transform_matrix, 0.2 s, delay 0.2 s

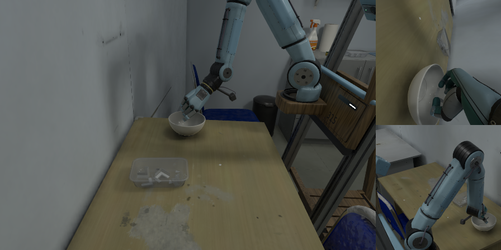R 708 34 67, 57 -16 -81, 27 96 1, 16, tips 17 25 106, 17 67 108, 6 44 66, -10 42 59, -22 41 53. Camera 660 990 524, 3 -89 -45, -100 -5 2
matrix: -0.775 0.275 0.568 0.708 0.225 0.961 -0.158 0.034 -0.590 0.006 -0.807 0.067; gripper: 0.016; thumb: 0.017 0.025 0.106; index: 0.017 0.067 0.108; middle: 0.006 0.044 0.066; ring: -0.010 0.042 0.059; little: -0.022 0.041 0.053

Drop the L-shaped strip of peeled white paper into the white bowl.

matrix: -0.776 0.275 0.568 0.708 0.225 0.961 -0.158 0.035 -0.590 0.005 -0.808 0.069; gripper: 0.025; thumb: 0.016 0.018 0.107; index: 0.016 0.075 0.108; middle: 0.006 0.044 0.071; ring: -0.010 0.042 0.061; little: -0.021 0.040 0.057
